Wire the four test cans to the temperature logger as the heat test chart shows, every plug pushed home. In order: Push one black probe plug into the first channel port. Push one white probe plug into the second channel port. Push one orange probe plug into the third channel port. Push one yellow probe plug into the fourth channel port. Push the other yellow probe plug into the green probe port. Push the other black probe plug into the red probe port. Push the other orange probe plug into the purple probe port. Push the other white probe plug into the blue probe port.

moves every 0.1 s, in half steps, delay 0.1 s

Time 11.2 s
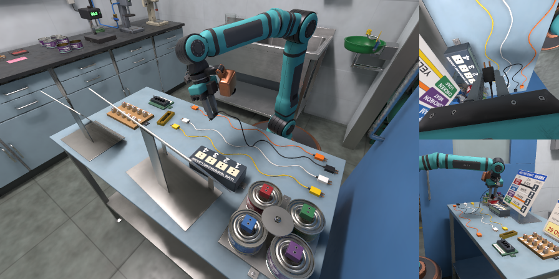C542 R503605396533591476555502583024

R554496377466500450500
R554506375468500453500
R550522377472502459500
R543536386478502467500
R530550408485502477500
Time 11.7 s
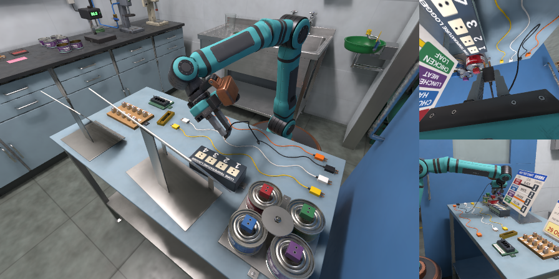C542 R514605370562566458555501583024

R521556431489500484500
R510552457
R503542476
R500524490
hold
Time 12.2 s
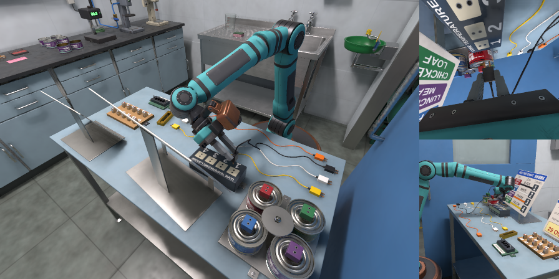C542 R518616355569555453556501583024

hold
hold
R500502502
R500506502
R500510502500500498500
R502510502
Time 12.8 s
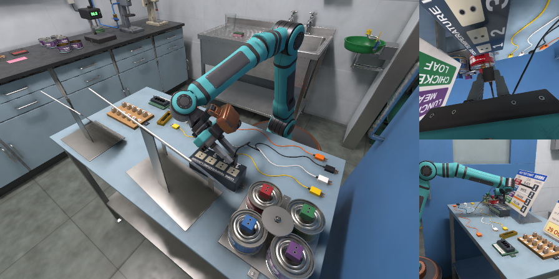C542 R518618355569555453556501583024

R502510502
R502510502
R500512502
R500512502
R500512502
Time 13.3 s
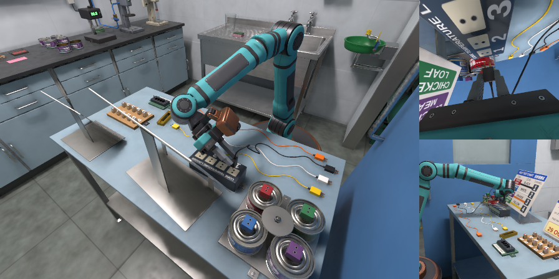C542 R518621355569555453556500583024

R502512502
R502512502
R502512502
R502510502
R500510502500502500500
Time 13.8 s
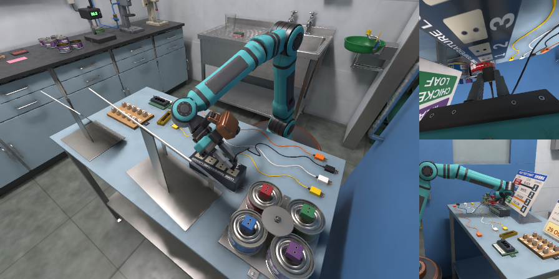C542 R518624355569555453556500583024

R500510500
R500512500
R502512502
R502514502
R502514502
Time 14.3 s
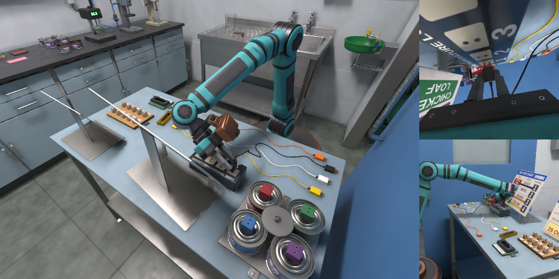C542 R518627355569554453556500583024

R502516500
R502516500
R502518500
R502522500
R502520500
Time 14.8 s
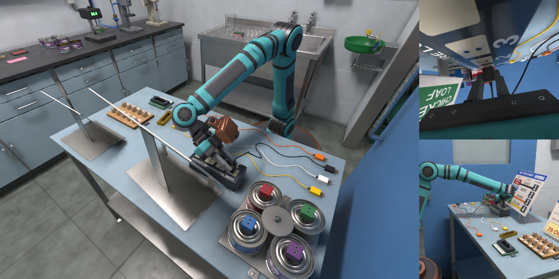C542 R518629355570554452556500583024

R502524500502500502500
R502498500500500500500
R502498500502500502500
hold
hold
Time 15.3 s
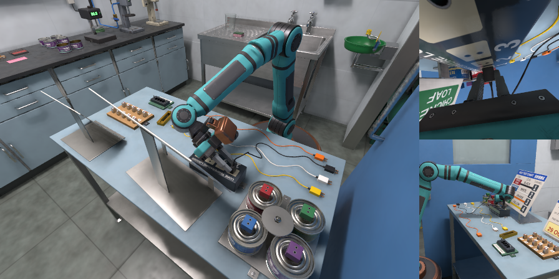C542 R518629355570553452556500583024

hold
hold
R502498500500500502511
hold
hold
R502498502
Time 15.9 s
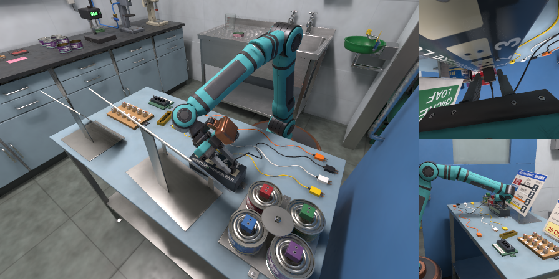C542 R518629355570554453556500583035

R502494504
R498478504
R492456508
R487424513
R479402525502500504500
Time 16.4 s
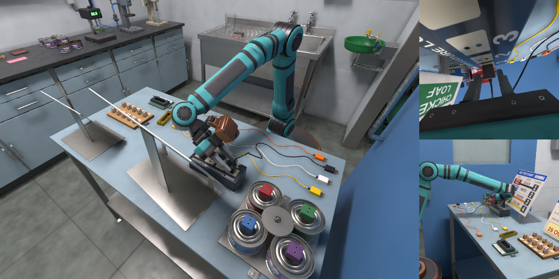C542 R517626355570554453556500583035

R473392555507500512500
R466402590513500519500
R460426616519500529500
R452454626526500537500
R448476625530500545500
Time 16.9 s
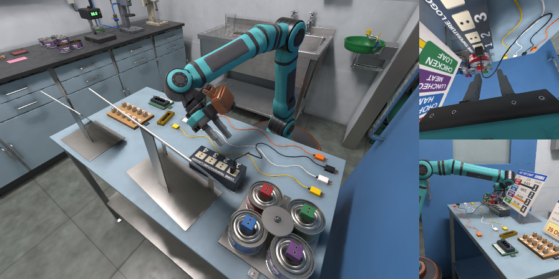C542 R511607368564564456556500583035

R448490621534500550500
R447500615537500552500
R447506611539498554500
R445512607539498556500
R443514605539498556500
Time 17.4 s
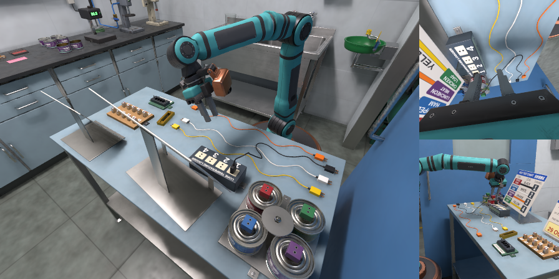C542 R499604394536590475556501583035

R443518603539500556500
R441522603539500556500
R439530603539500556500
R437534603539500556500
R435542601537500552500
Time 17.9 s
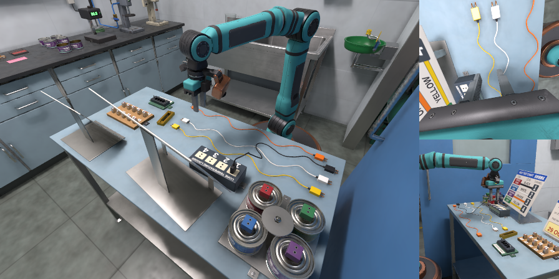C542 R486609416497600502556500583035

R435550601534498548500
R436560595528498541500
R442566587524498535500
R453568568517500525500
R466568550511500516500
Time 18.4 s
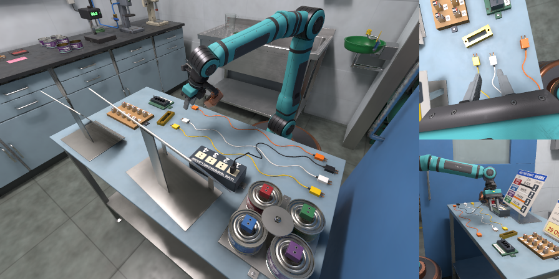C542 R472620437464590524556500583035

R481558529506500508500
R493544514
R498522506
hold
hold
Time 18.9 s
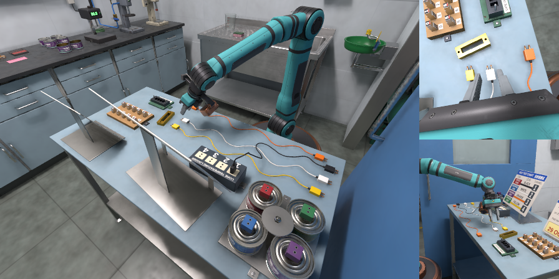C542 R467632444458586529556500583035

R502498500
hold
R502502500
R502520500
R500540500498500500500
R500558500
R500562500
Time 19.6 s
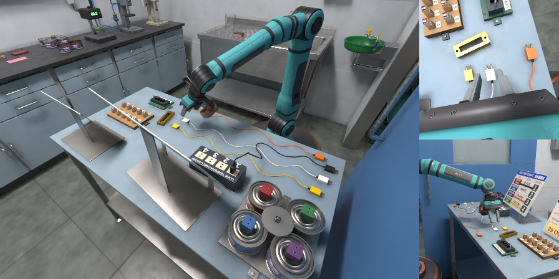C542 R467635444458586528556500583035

R502552500
R504536500
R504518502
hold
hold
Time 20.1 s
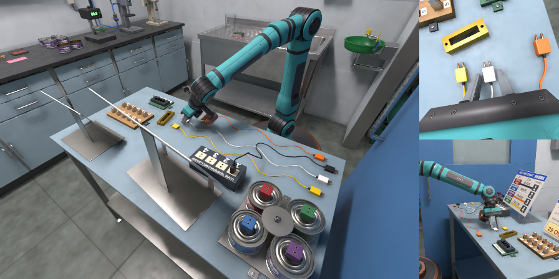C542 R467645444458586528556500583035

R500498500
hold
hold
R502498500500500500465
hold
hold
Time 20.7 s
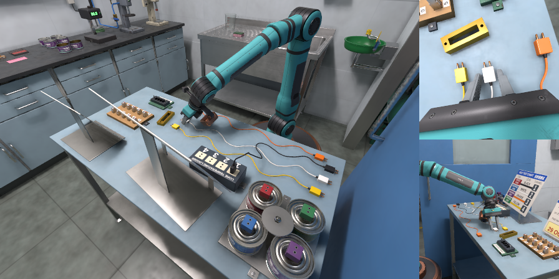C542 R467646444458586528556500583026

hold
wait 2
R502478502
R504456498498500498500
R511424483496500494500
R522406465491500488500
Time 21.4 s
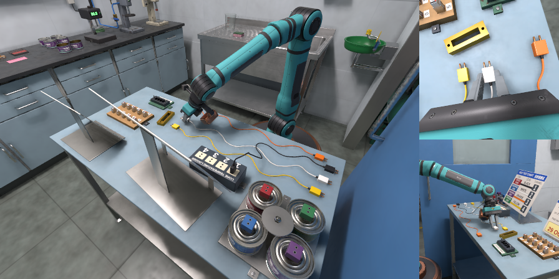C542 R467642443459587527556500583024

R535396438485500479500
R548398420478500467500
R554408405472500457500
R557420401468500451500
R557432401463500446500
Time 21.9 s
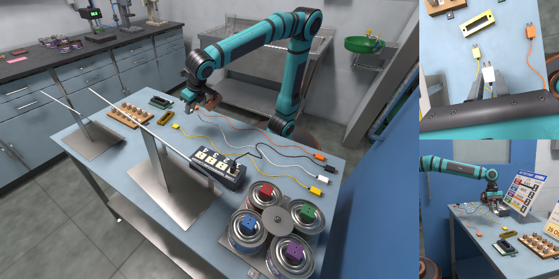C542 R476621428478596515556500583024

R557440403461500444500
R555446403459500442500
R555452401459500440500
R555458399459500440500
R557464397459500440500
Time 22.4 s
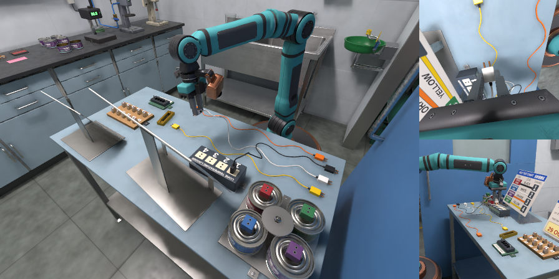C542 R488609407519597487556500583024

R557470395459500440500
R559476393459500442500
R559486387461500444500
R560498383463500446500
R558516383468500451500
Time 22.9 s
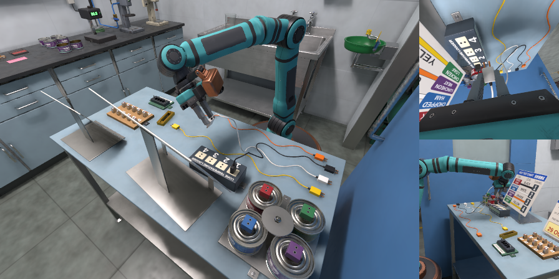C542 R500604384556574462556500583024

R551534389472500461500
R538550408481502471500
R525560431487502481500
R510556455
R505544476496500496500
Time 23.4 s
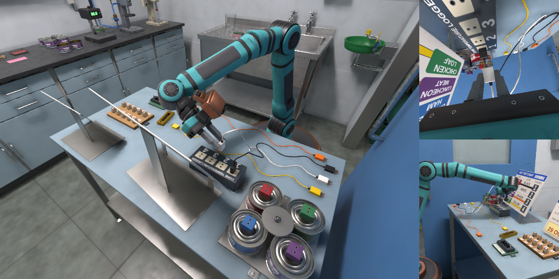C542 R508613363571551452556500583024

R502526490
hold
hold
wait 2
R500502500
R500506500
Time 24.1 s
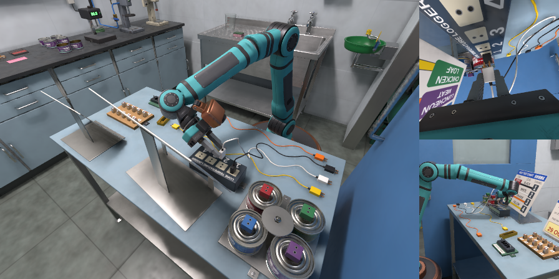C542 R509618361572550451556500583024

R500510500
R502512502
R502512502
R502512502
R500510500502500500500
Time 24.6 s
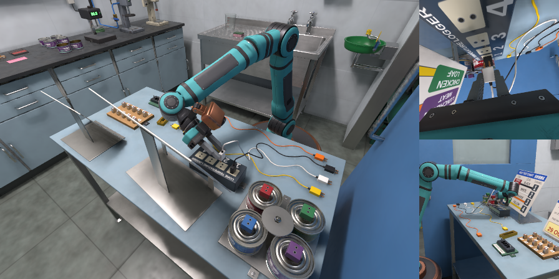C542 R508620361572550451556500583024

R500510500
R500510502
R502512502
R502512502
R502512500
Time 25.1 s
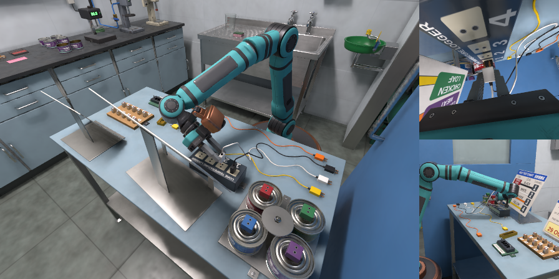C542 R508623361572550452556500583024

R502512502
R502512502
R502510502
R500510502
R500510502
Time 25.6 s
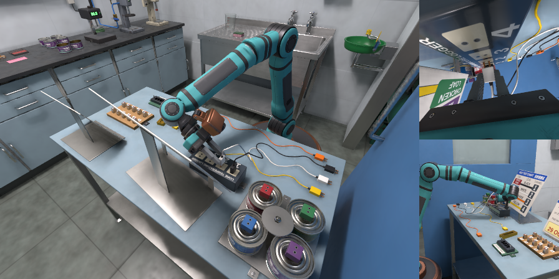C542 R508626361572550452556500583024

R500514502
R500514502
R500516500
R500516500
R500520500
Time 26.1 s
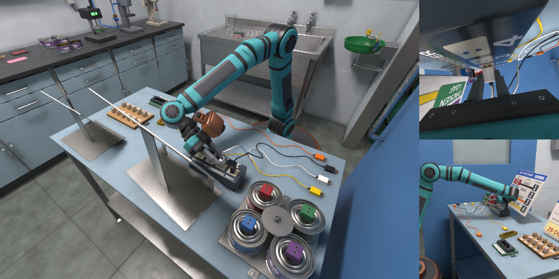C542 R508628361572549451556500583024

R500522500
R502520502502502502500
R502524502
R500498500502500502500
hold
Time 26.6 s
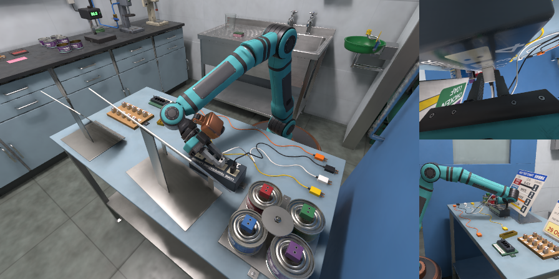C542 R508629361573548451556500583024

hold
hold
hold
hold
R502498502500500500500
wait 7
R502498502500500500511
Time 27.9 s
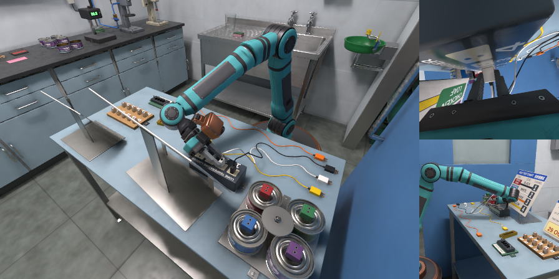C542 R508629361573549452556499583024

hold
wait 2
R500496500
R498484502500502502500
R494466506
R488432511
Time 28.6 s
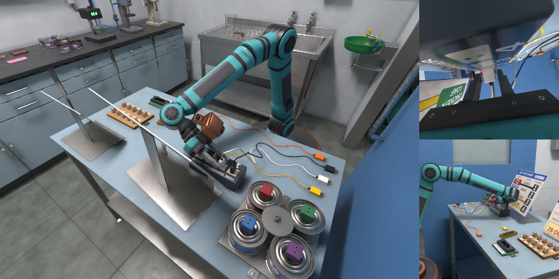C542 R508629361573549452556499583035

R481406517502500502500
R472390541504500508500
R466390576511500516500
R461412608515500525500
R462442628522500533500
